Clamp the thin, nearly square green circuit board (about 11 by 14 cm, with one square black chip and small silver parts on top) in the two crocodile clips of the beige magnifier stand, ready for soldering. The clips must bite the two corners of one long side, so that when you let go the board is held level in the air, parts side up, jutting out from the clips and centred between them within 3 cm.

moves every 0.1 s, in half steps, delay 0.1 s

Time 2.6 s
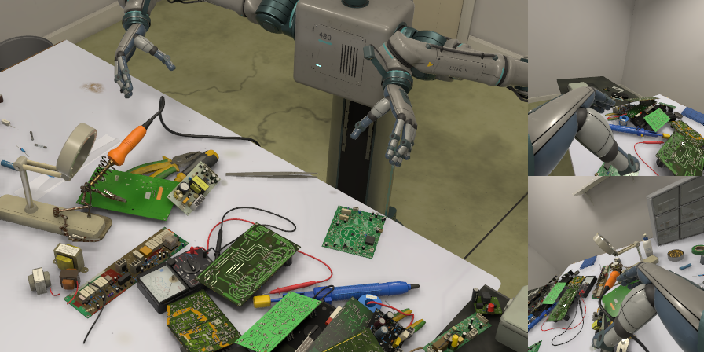C540 R439771654560550438424514437093t515490622i521603619m504605623r487605619l472601598e448777779 L560770593443567452448515584093t515510622i521397619m504395623r487394619l472398598e657765650

hold
R500494500 L500494500
R500480500e500482500 L500480500e500482500
R500464500e500464500 L500464500e500464500
R500454500e500454500 L500454500e500454500
R500454500e500456500 L500454500e500456500
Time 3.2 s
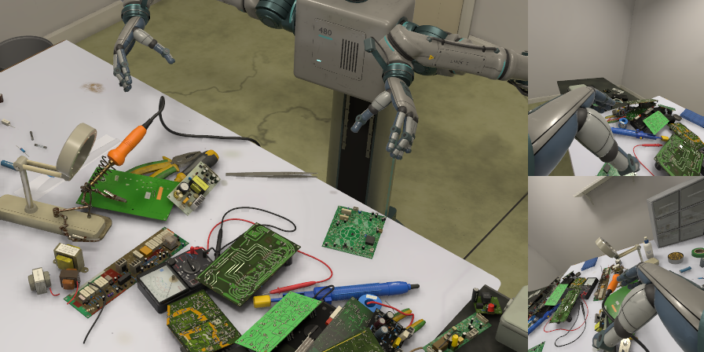C540 R439764654560550438424514437093t515490622i521603619m504605623r487605619l472601598e448770779 L560763593443566452448515584093t515510622i521397619m504395623r487394619l472398598e657759650

R500460500e500460500 L500460500e500460500
R500472500e501468502 L500472500e502468499
Le502486499
hold
hold
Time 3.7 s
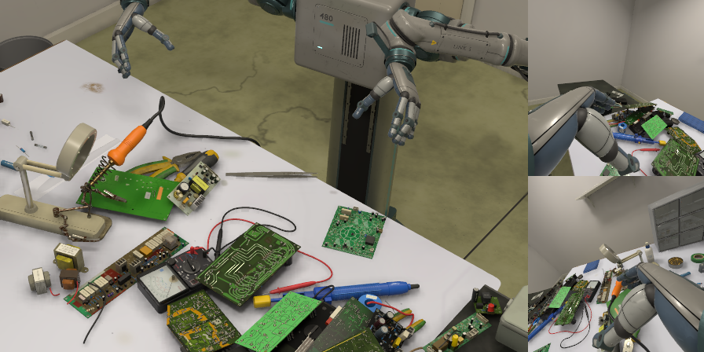C540 R439758654560550438424514437093t515490622i521603619m504605623r487605619l472601598e448764779 L560757593443567452448515584093t515510622i521397619m504395623r487394619l472398598e657752650

hold
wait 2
Li499500500m500509501r500503501
Li497500500m500528498r500522503l501510505
Li495500500m501553483r501551493l503534506
Lm502556468r503566467l507558491
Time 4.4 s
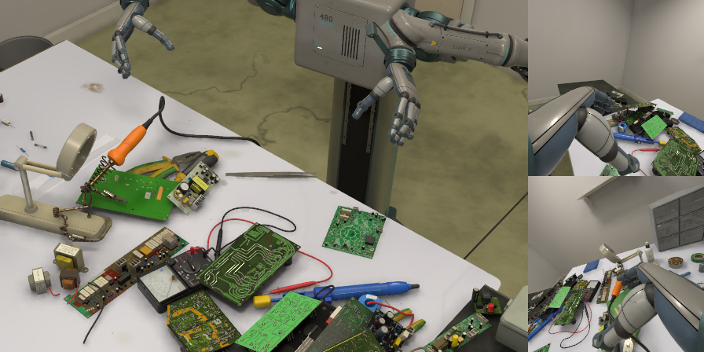C540 R439758654560550438424514437093t515490622i521603619m504605623r487605619l472601598e448764779 L560757593443567452448515584090t515510622i519397619m504414623r487407622l472404601e657752650

Li497500500m502539467r503549460l508555473
Lr502523470l506535467
Lm501505490r501505488l504513481
hold
Rt500510500i501510496m500491500r499502499l500493504 Lm500501499r501502494l502501496
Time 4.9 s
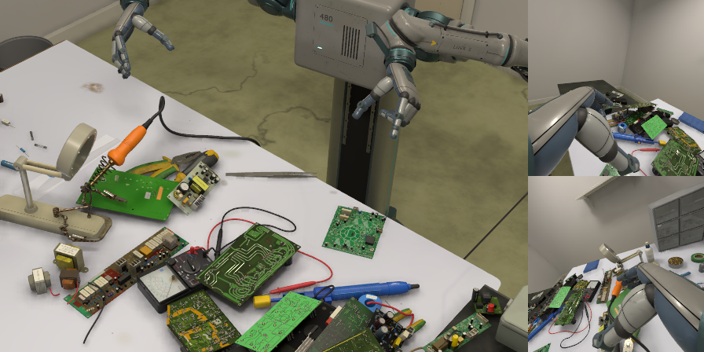C540 R439758654560550438424514437093t515490622i521603619m504605623r487605619l472601598e448764779 L560757593443567452448515584065t515510622i516397619m506463587r491467584l481467575e657752650

Rt499515502i502508497m500482502r499494501l498490505 Lr501501497l501501498
Rt498527503i502508496m499482501r498482504l496485506 Lr500501497l501500498
Rt499537501i502507496m499485501r497482504l497485505 Lr500500498l500500499
Rt502539497i501507496m500482498r498482502l498484504
Rt505539491i501507496m501483497r500482501l500484502 Ll500500499
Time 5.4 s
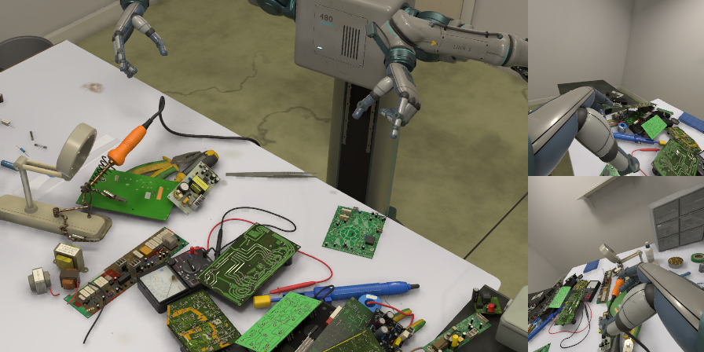C540 R439758654560550438424514437061t513523625i524615614m503584624r485589623l468584606e448764779 L560757593443567452448515584065t515510622i516397619m506464587r491468580l482468572e657752650

Rt506530490i501507495m501483496r501482500l502485501 Lr500500498
Rt504520491i501507495m501484495r502482498l504486500
Rt503513492i501508494m501484494r502483497l505486498
Rt502510490i501509492m501485492r502483496l505487498
Rt503510488i500507494m500485491r502483494l505487496
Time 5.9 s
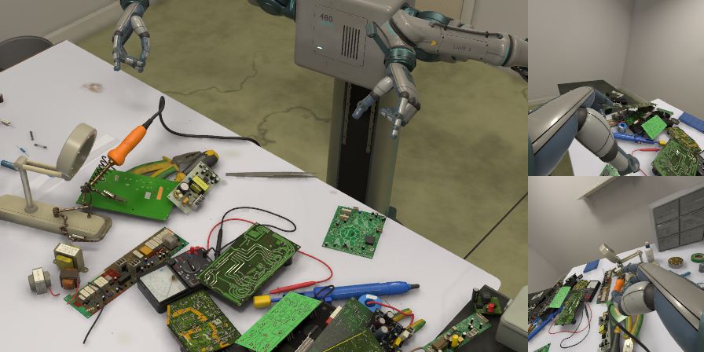C540 R439758654560550438424514437014t520562612i525626606m505557617r486562621l472560606e448764779 L560757593443567452448515584065t515510622i516397619m506464587r491468578l481468571e657752650

Rt503508489m500486490r502484493l505487495
Rm501487489r503485492l505488494
Rt501502497m501488489r503486491l505488493
Rm500489488r502486490l504489492
Rm500490487r500489490l505491492 Le501488506
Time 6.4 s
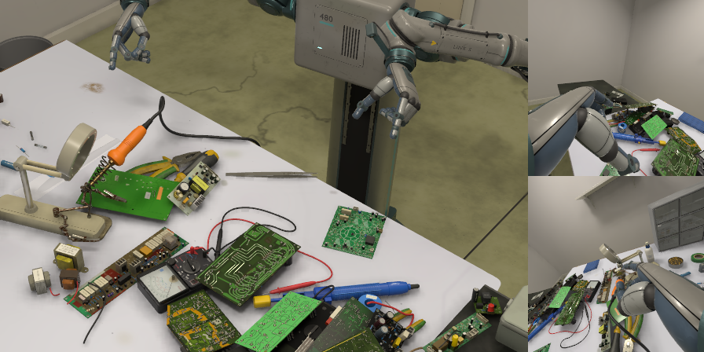C540 R439758654560550438424514437000t523572599i525632601m506536602r490537610l479540598e448764779 L560757593443567452448515584065t515510622i516397619m506464587r491468578l481468571e657752650

Rm500492488r501492492l505495494
Rm500496490r501495494l504497495
Rm500498492r501497494l504498495
Rm500500494
Rm500500494r500498495l504499496
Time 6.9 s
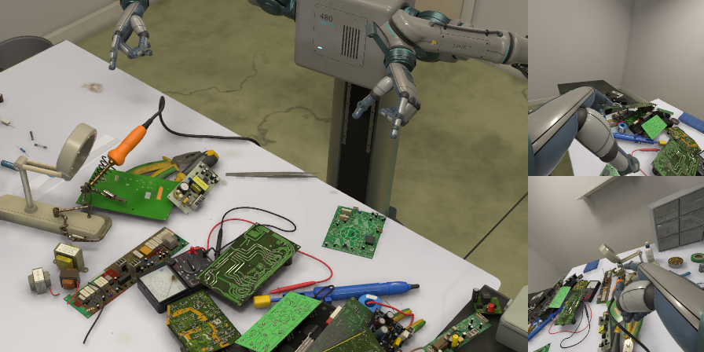C540 R439758654560550438424514437000t523572600i525632601m506527585r492527599l482532589e448764779 L560757593443567452448515584065t515510622i516397619m506464587r491468578l481468571e657751651

Rm500500494r500498495l504499495 Lt500497500i500502501
R479502492502504511500m500501494r500498494 L485508490496508493500t500488500i500511503
R446506481503510524500m500501494r500498495l504499495e491486482 L464518475493520485500t500488500
R432514473505512532500m500501495r500499495l504499495e493486476 L453524465490526480500t500490499i499510502e484480489
R439522472504512535500r500499495l504499495 L452526466489528478500t500491494i499509495
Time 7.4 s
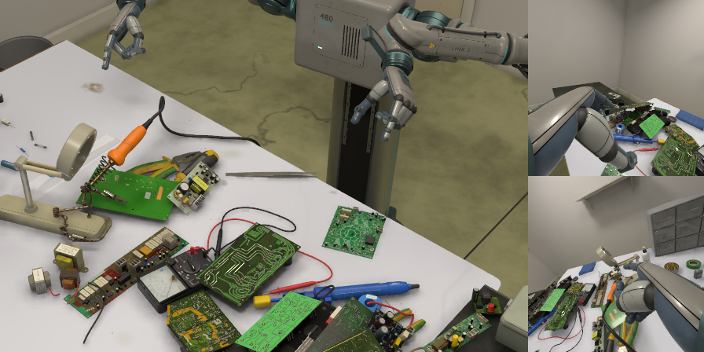C540 R432759652551558436420506441000t523572600i525632601m506528576r492525592l482530584e446761776 L555760589443569455457521588049t515499622i515406621m506464587r491468578l481468571e655748649

R450522474504508537500r500499495l504499495 L454528470488530479500t500489487i501514484
R456524477502506538500r500500495l503499495 L455532471489530481500t500491487
R461528477502502538500r500500495l503499495 L456536473490530480500t501489489i502509488
R466532478502500538500r500500495l503499495 L457538475490530480500t502488493i502509496
R474534483503496536500r499500495l502499495 L461540477490530483500t501496498i500500499
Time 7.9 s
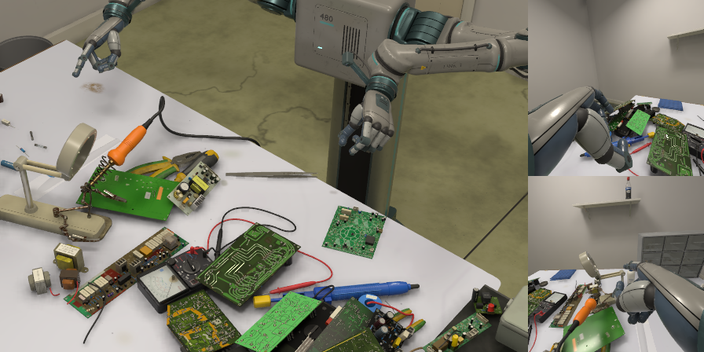C540 R418767645525574437420479444000t523572599i525632601m505529575r493524584l482529578e445759771 L543769582447576463488536593025t516483607i517423606m506464587r491468578l481468571e649745645

R482534485504494535500r499500495l502500495 L464542479490530483500t501491498i501509497m500501497r500501497l501500498
R486536488506492536500r499500495l502500495 L468544482491530482500t500496499i500504500m500499500r500501500l501500500
R489540490506488536500r500501495l502500495 L471546483491530482500t500492497i501510497m500500498r500501498l501500499
R492540495508486533500r500501495l502500495 L475546485492532484500t500503499i500500501m500500501r500501500l500500501
R495544499510484532500r500501495l502501495 L479548489492532484500t500499499i500503499r500500499
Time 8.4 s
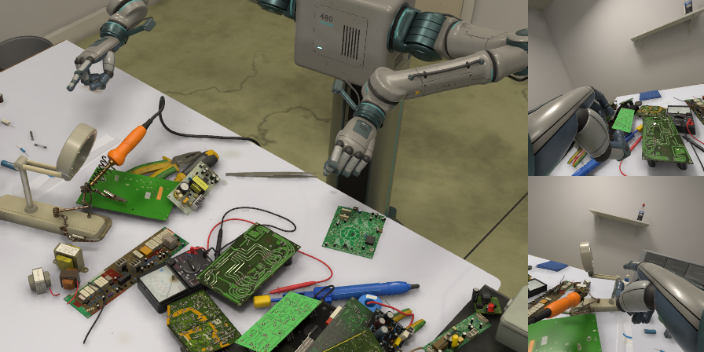C540 R413777642504582442436458436000t523572600i525632601m505529575r492524576l482528571e445760770 L534781577451582471521543588010t517473604i518433604m506464585r491469577l482468569e644745641

R498546501510482529500r499501495l502501496 L483548491491532485500t500502501i499497502r500500501
R500550504512482528500r499501495l501501496 L486548492492532484500m500500501
R502552511514480527500r499501496l501501496 L490548495492532484500t500501500
R504554514517478525500 L493548497493532485500
R504544514514482520500 L497538499496526489500e485490495
